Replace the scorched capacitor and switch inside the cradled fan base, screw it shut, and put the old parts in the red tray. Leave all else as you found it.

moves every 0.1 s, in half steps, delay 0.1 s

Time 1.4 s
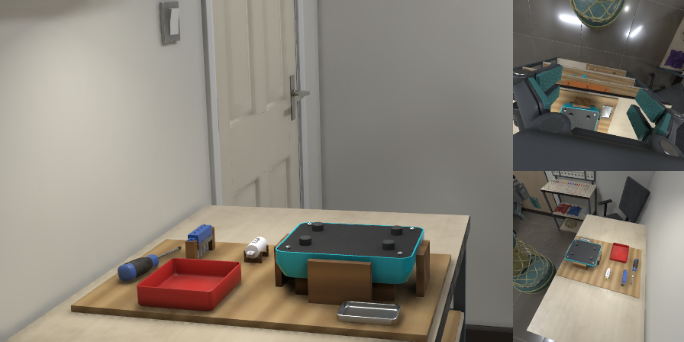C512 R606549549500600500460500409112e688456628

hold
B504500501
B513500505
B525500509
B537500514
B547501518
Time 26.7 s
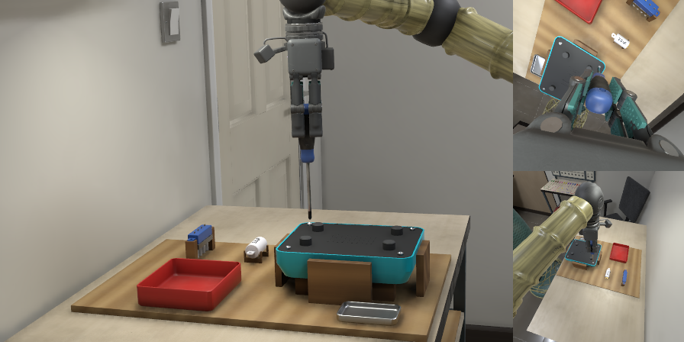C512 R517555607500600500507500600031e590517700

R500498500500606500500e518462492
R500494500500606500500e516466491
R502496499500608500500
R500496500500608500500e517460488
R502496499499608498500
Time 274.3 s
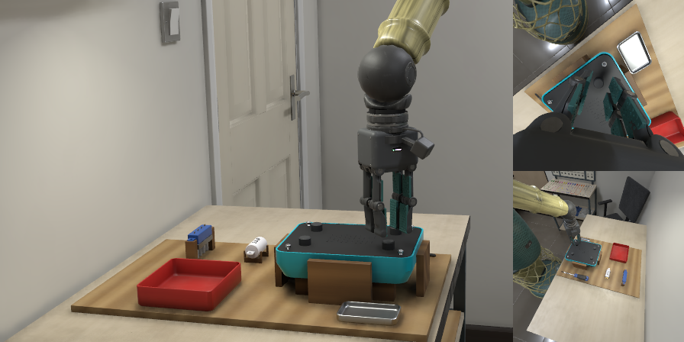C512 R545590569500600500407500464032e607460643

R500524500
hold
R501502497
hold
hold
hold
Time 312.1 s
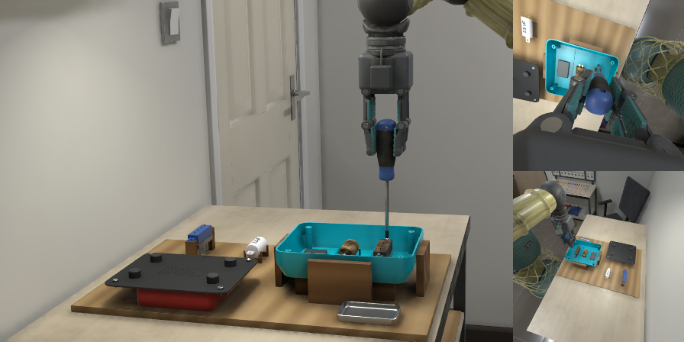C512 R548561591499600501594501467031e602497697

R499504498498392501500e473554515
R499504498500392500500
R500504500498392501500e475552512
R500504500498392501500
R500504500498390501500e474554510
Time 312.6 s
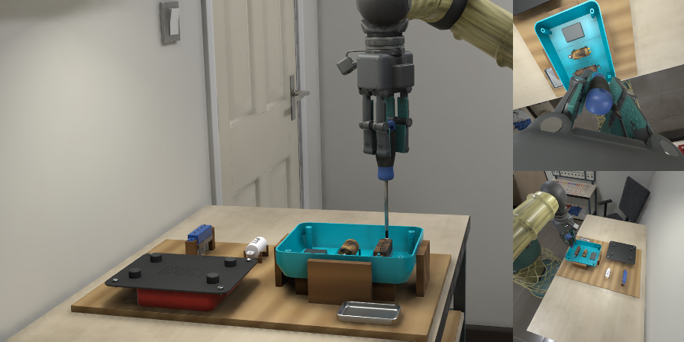C512 R548561591500600501571499570031e595510700

R500504500498392501500
R497504499498394501500e477550507
R497504499498392501500
R497504499498412501500e482540504
R500504500498454501500
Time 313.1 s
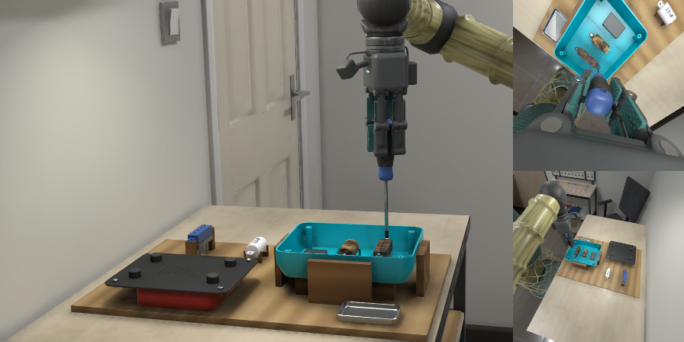C512 R548561591500600501478499597031e589522702

hold
hold
hold
R499492498
R499482498500508500500
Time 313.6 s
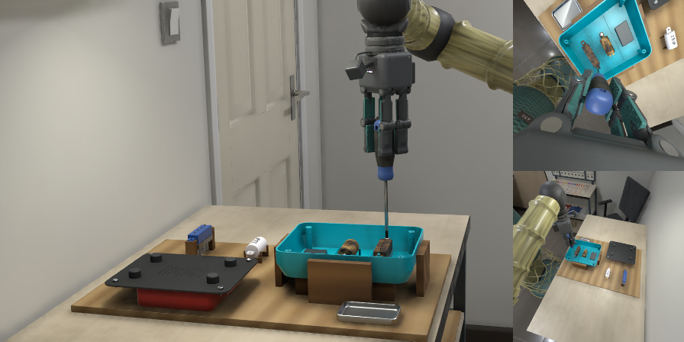C512 R548561591500600500458500591031e588525702

R501482497500546500500e509476495
R501490497500586500500e518464496
R500494500500604500500e522456497
R500496500500606500500
R500496500500608500500e525452494
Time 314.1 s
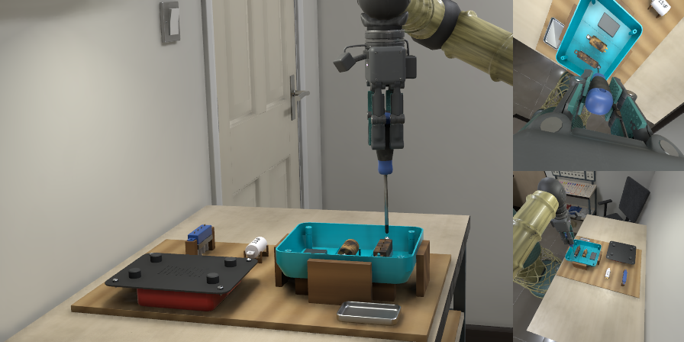C512 R548559591500600500510500599031e591517702

R501496497499608498500
R501496497499606498500e525454492
R500496500500606500500e526454490
R500496500500608500500e528454489
R502496499500608500500
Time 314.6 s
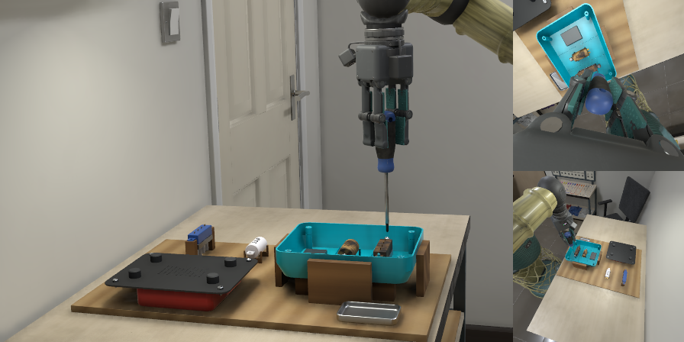C512 R548558591500600500590500544031e598504700

R501496497502608499500e528450483
R501496497502610499500
R499496498500612500500e531448479
R500496500500612500500
R500498500500614500500e535444472
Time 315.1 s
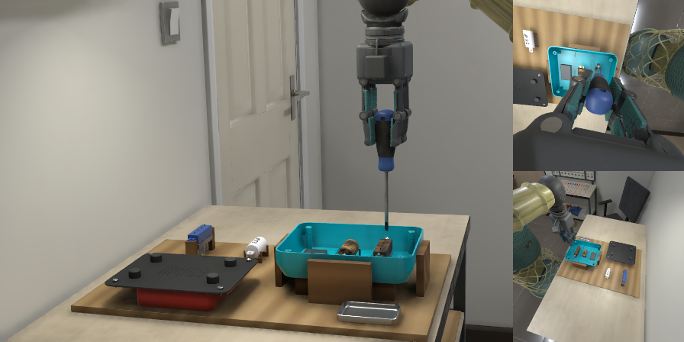C512 R548557591500600500584500446031e607490695

R501496497500612500500e534446470
R501496497500612500500
R500496500500616500500e542440459
R502496499500616500500
R502496499500616500500e544440446
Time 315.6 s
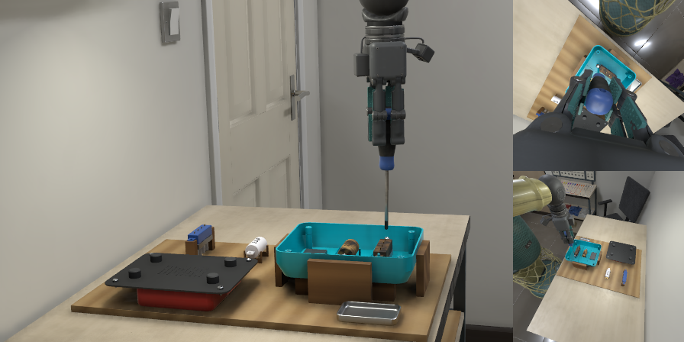C512 R548557591500600500492500400031e617475685

R500494500500618500500e544440442
R500496500500620500500e546438433
R502496499500618500500e547438424
R501496497502618499500e548440415
R499496498500618500500
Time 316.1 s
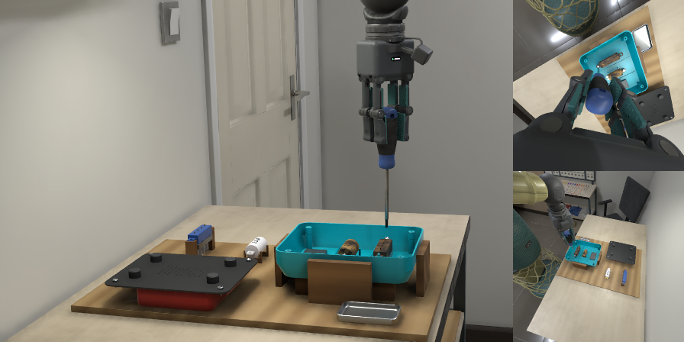C512 R548556591500600500407500463031e629458669

R500496500500584500500e537462431
R500496500500534500500
R499500503500506500500
hold
hold
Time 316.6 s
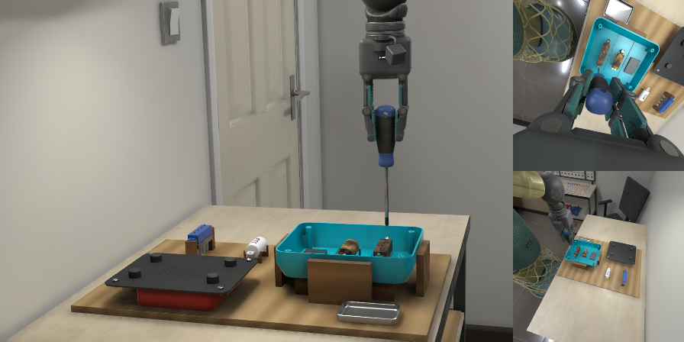C512 R548556591500600500402500522031e637450655

hold
hold
R502500499
hold
R501498497
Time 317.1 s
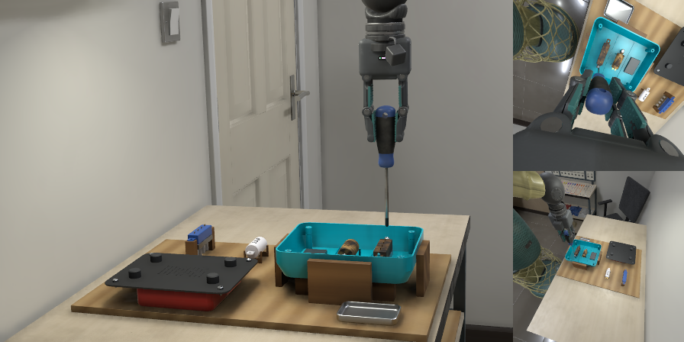C512 R548556590500600500402500521031e637450655

hold
hold
R498508501
R498514501
R497518499
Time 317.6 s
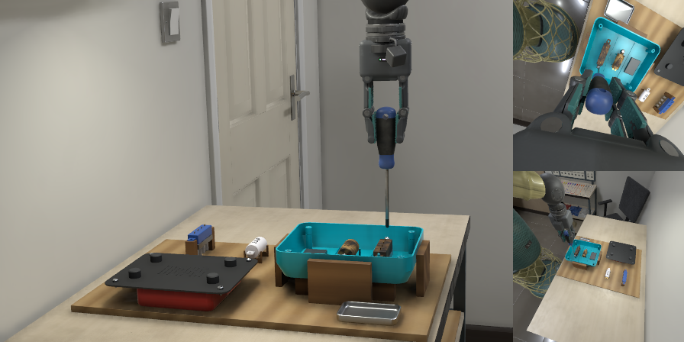C512 R548557590500600500402500521031e636450655

R499518498
R502516499
R500512500
R500510500e494502502
R500506500500492500500e490506509
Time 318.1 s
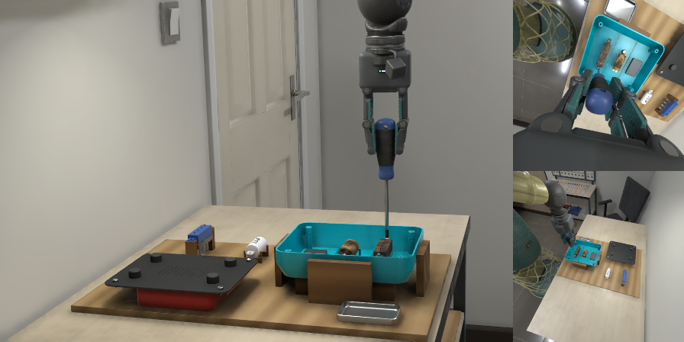C512 R548561590500600500402500521031e634450654

R500506500500452500500e477524545
R500506500500408500500e459548581
R498506501499386498500
R498506501497380499500e449566590
R499504498498380501500e451568583
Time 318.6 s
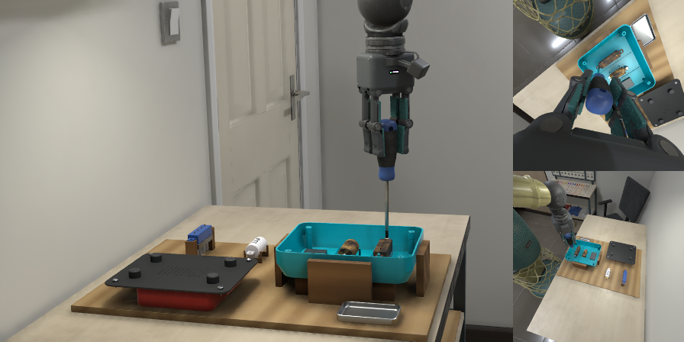C512 R548561590500600501411501455031e627458667

R501504497498380501500e452570574
R500504500498382501500
R500504500498382501500e456570560
R500504500498382501500
R500504500497386499500e461566548
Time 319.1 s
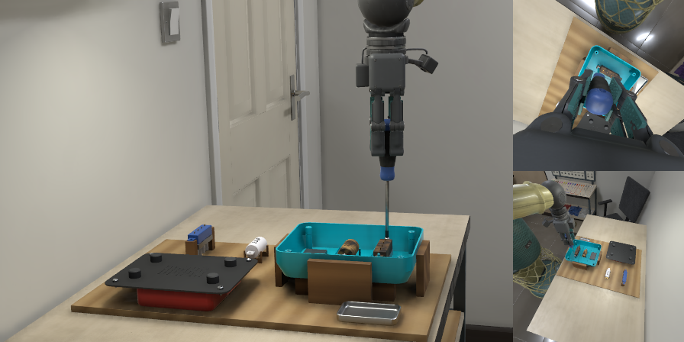C512 R548561590499600501491501400031e615475684

R500504500497388499500
R500504500497386499500e464564537
R500504500497386499500
R500504500498388501500e467562529
R500504500498390501500
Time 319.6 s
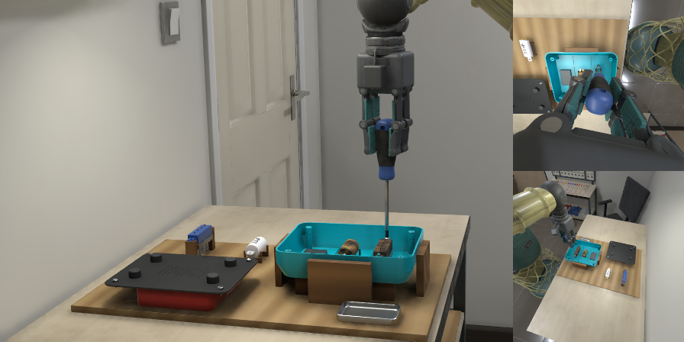C512 R548561591500600501583501445031e606490694

R498504501498390501500e469558522
R499504498498390501500
R499504498498392501500e471554516
R499504498498392501500
R498504501498394501500e475552512
